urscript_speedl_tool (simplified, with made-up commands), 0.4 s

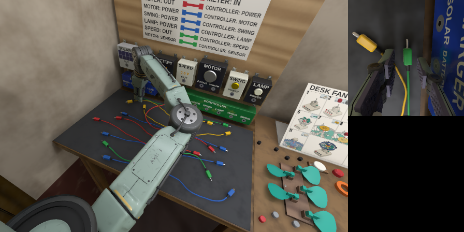R -140 497 686, -12 97 20, 37 -14 92, 33. Base. Camera 523, 5 68 73, 100 -8 0

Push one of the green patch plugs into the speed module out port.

speedl(in_tool([0.001, 0.001, -0.001, 0.01, 0.00, -0.01]), a=5)
rq_move(254)
set_base([0.000, 0.000, 0.000])
